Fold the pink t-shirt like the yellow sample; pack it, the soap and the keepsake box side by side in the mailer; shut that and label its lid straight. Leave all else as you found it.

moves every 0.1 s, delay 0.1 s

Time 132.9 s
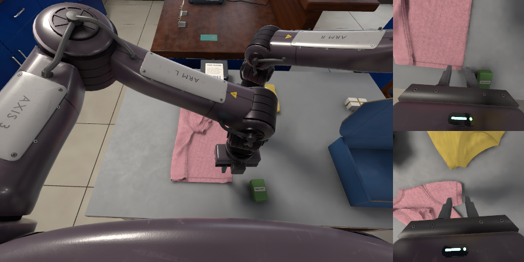C558 R544639350500600500585500448031e590538301 L528639300500600500600500499032e461540307 E500557

hold
hold
R500502499e496499502 L500504499
R502507501 L501508498500500500497
R503512502 L501512497
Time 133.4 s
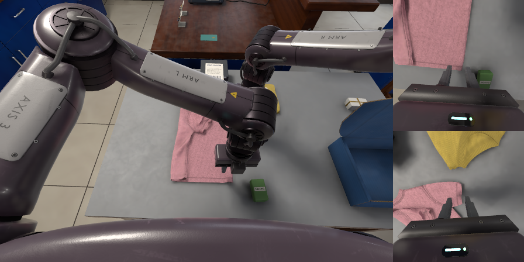C558 R545640350500600500585500448031e590538301 L528640300500600500600500500032e461541307 E500557

R504516502 L501516497
R503517503 L502518498
R503517502 L502517498
R501514500 L500513498
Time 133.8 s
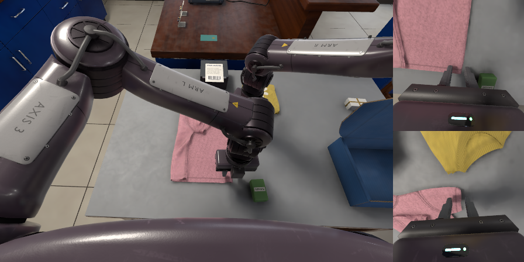C558 R546647352500600500585500448031e589542302 L529647299500600500600500500029e464545307 E500557

R500509499 L499509498
R499504499 L499505499
hold
hold
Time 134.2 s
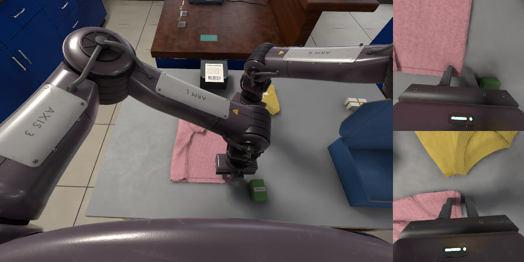C558 R547651352500600500585500448031e588544302 L530651299500600500600500499029e465548307 E500557

hold
hold
R499500499500500500493 L499500499500500500494
hold
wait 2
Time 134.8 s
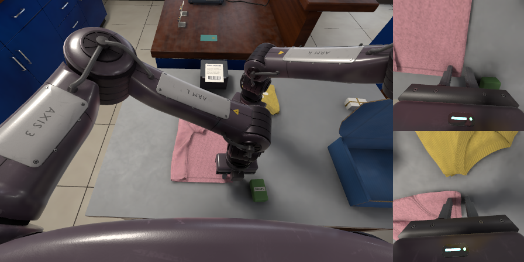C558 R547651353500600500585500448030e588545302 L530651299500600500600500500029e465548307 E500557

R500500498
hold
hold
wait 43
R500500499500500500493 L499500499500500499494
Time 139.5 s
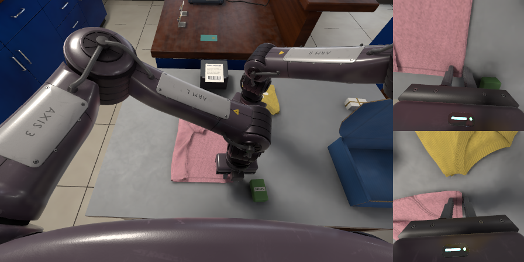C558 R547651352500600500585500448024e588545302 L530651299499600500600501500024e465548307 E500557

hold
L499500499500500500500
R499499499500500499504
hold
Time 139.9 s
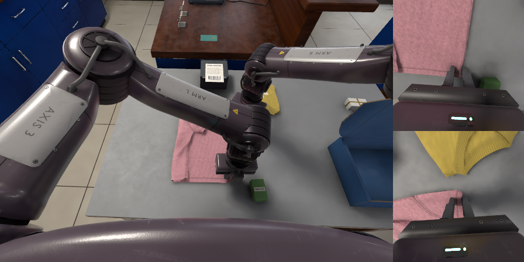C558 R547651352499600500585500448017e589545302 L530651299500600500600500500018e465548307 E500557

hold
R499500499500500500493 L499500499500500500493
hold
hold
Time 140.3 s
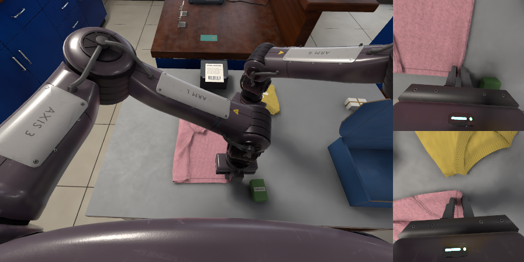C558 R547651352500600500585500448018e588545302 L530651299499600500600501500011e465548307 E500557

hold
R500500499500500500497 L500500499500500499497
L500500499500500499497
hold
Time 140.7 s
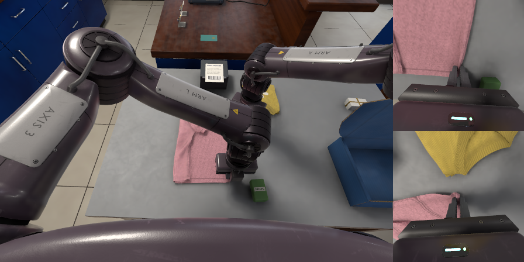C558 R547651353500600500585500448007e588545302 L530651299500600500600500500007e465548307 E500557

L499500499500500500495
hold
hold
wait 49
R498496499 L499498499
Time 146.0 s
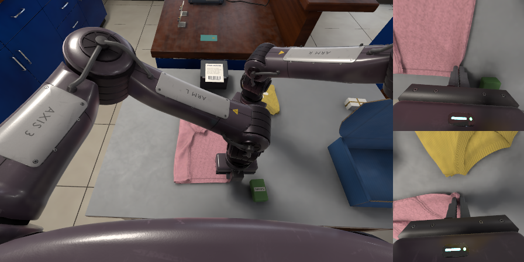C558 R547651353500600500585500448007e588545302 L530651299500600500600500500003e465548307 E500557

R497491499500499500500 L498496499
R495485499500498500495 L498493499
R494481499500497499500 L497491499
R490479499501495499500 L496489499
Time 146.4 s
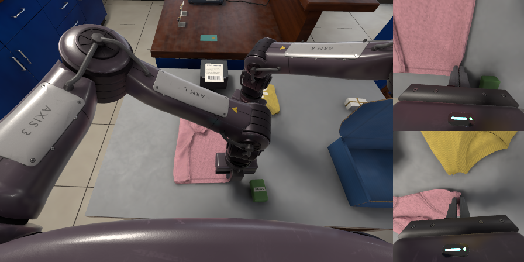C558 R546647352500600500586500449006e588543302 L529649299500600500600500500003e464547307 E500557

R486478499500493500500 L494489499
R484480499500492500500 L493490499
R482483499500492500500 L492492499
R482486499500491500500 L492493499
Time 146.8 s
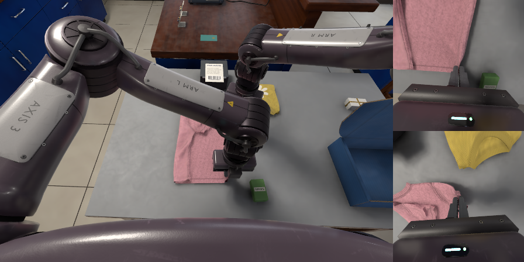C558 R540638353500600500591500459003e586538302 L527645299500600500600500500003e461544307 E500557

R482488500500491500500 L493494499
R482491499500491500500e484493504 L493495499
R482492499500491500500 L492496499
R482493499500491500500 L492497499
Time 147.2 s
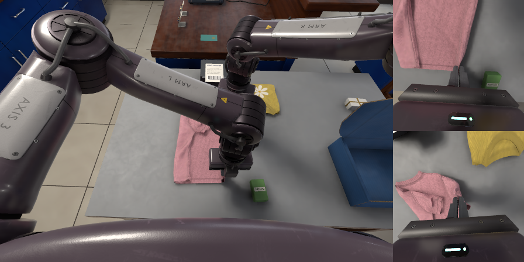C558 R532634353500600500596500472003e581534304 L524642299500600500600500500003e458543308 E500557

R482495499500491500500 L492498499
R482496499500490500500 L492498499
R482496499500490500500 L492498499
R482497500500491500500 L493499499
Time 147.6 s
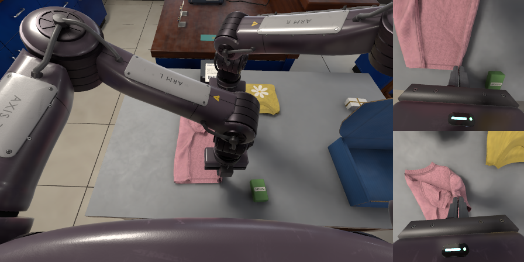C558 R525632353500600500599500486003e575533305 L521642299500600500600500500003e455542308 E500557

R482499500501491500500 L493499499
R482501499501491500500 L492500499
R482501499500491500500 L492500499
R482502499500491500500 L493501499
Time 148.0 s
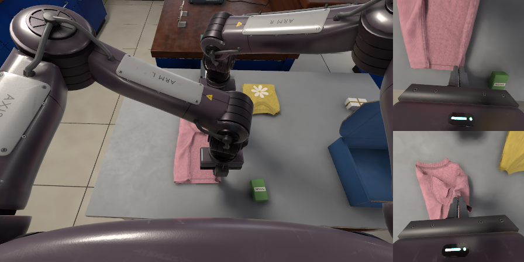C558 R517632353500600500600500500003e569533306 L518642299500600500600500500003e452541309 E500557

R482503499500491500500 L493501499
R483504499500491500500 L493502499
R483506499500491500500 L493503499
R483508499500491500500 L493504499
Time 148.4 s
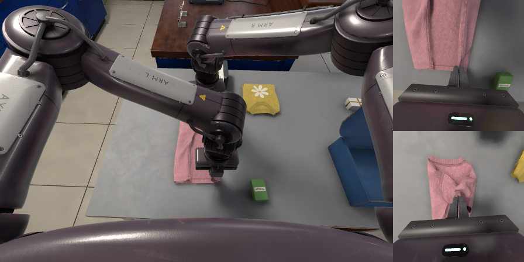C558 R510633353500600500599500512003e562534307 L515642299500600500600500500003e450542309 E500557

R482510499501491500500 L493504499e495498500
R483512499501491500500 L493506499
R485515499500491500500 L493507499
R488517500500493500500 L495508499
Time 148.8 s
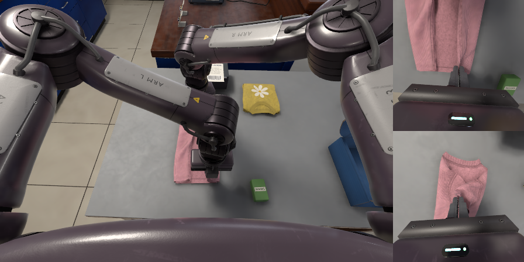C558 R502638354500600500596500528003e554537308 L512645299500600500600500500003e448541309 E500557

R491517499500496500500 L496508499
R495513499500497500500 L498506499
R498509499 L499504499
R499504498 L500502499
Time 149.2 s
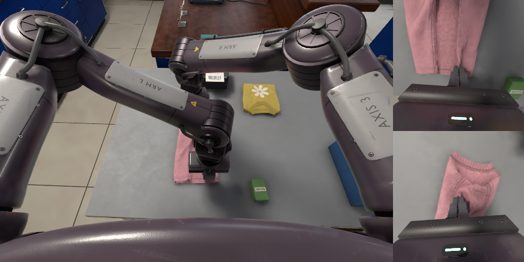C558 R498645354500600500594500534003e548541308 L511648299500600500600500500003e447543309 E500557

hold
hold
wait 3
R502499499 L501500499
hold
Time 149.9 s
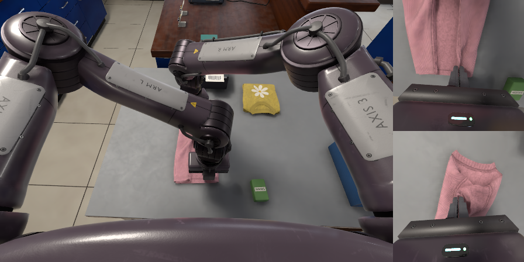C558 R498646354500600500594500534003e548542308 L510649299500600500600500500003e447544309 E500557

hold
hold
R498503498 L499500499
R496505497 L498500499
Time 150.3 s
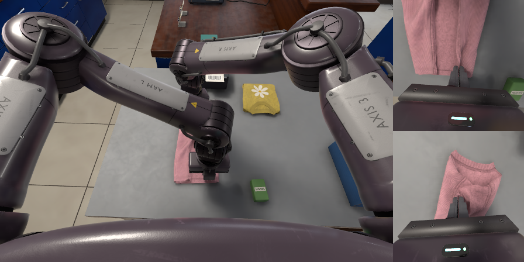C558 R498646354500600500594500534003e548542308 L511649299500600500600500500003e447544309 E500557

R497503497 L498500499
hold
hold
hold
hold
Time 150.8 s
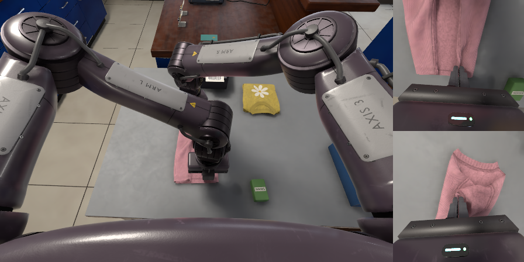C558 R497647353500600500594500534003e547543308 L510649299500600500600500500003e447544309 E500557

R498500498500500500510 L498500499500500500510
R497500498500500500521 L497500499500500500521
R496500497 L496499499
R497500497 L497499499
R498500498
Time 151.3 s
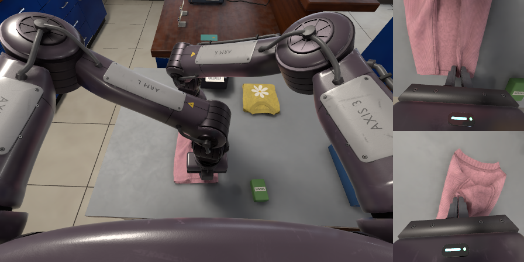C558 R496648353500600500594500534003e546544308 L509649299500600500600500500019e446544309 E500557

hold
hold
hold
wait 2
R495499497 L495499499
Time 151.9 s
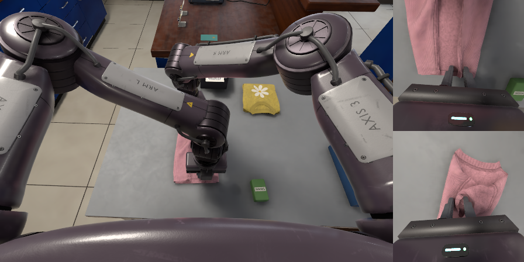C558 R495648353500600500594500534024e546544308 L509649299500600500600500500024e445544309 E500557

R490498494 L489498499
R486494493 L485494499
R485488493 L482488501500500500503
R490477495 L482478503
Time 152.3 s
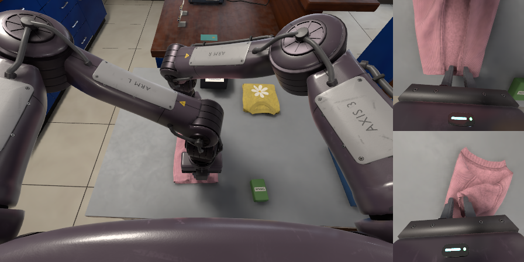C558 R493647351500600500594500534024e543544307 L505648299500600500600500500024e441543309 E500557

R497469497e501481498 L483472504500499500500
R507473500500503500500e507482499 L482475506500495500500
R516482502500505500500 L480482509500490500500
R520488503500507500500 L478487511500488501500
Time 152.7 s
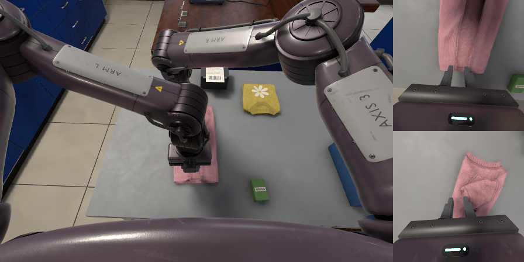C558 R490637351500600500595500532024e544537307 L497638301501600500600499503027e431536307 E500557

R522490504500508500500 L477489512500488501500
R522490504500508500500 L477489511500487500500
R522490504500507500503 L477489511500487500503
R522490503500507500500 L477489511500487500500
